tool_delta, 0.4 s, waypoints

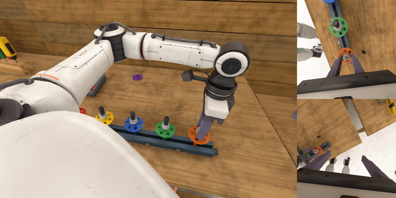R 373 221 148, 0 100 0, 66 0 -75, 128. L 179 392 277, 0 100 1, 31 -1 95, 37. Base. Head 49 42. Camera 513, 0 67 74, 100 0 0

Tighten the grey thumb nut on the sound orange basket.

R500500499 L500500499501500491463 B500500500
